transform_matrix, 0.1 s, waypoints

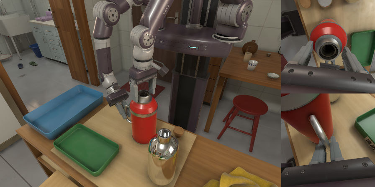R 456 -111 96, 26 70 -66, 94 -35 -1, 15. L 453 -16 252, 0 0 -100, 94 -33 0, 76. Base. Camera 902 267 627, -68 -45 -57, -54 84 -2
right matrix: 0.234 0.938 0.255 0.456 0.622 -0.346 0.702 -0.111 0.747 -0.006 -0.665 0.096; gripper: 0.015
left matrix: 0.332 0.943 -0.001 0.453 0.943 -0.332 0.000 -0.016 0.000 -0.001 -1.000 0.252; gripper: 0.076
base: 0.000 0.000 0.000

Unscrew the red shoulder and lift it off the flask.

right matrix: 0.236 0.936 0.261 0.456 0.629 -0.352 0.693 -0.111 0.741 0.001 -0.672 0.096; gripper: 0.000
left matrix: 0.321 0.947 -0.001 0.453 0.947 -0.321 0.000 -0.017 0.000 -0.001 -1.000 0.252; gripper: 0.014
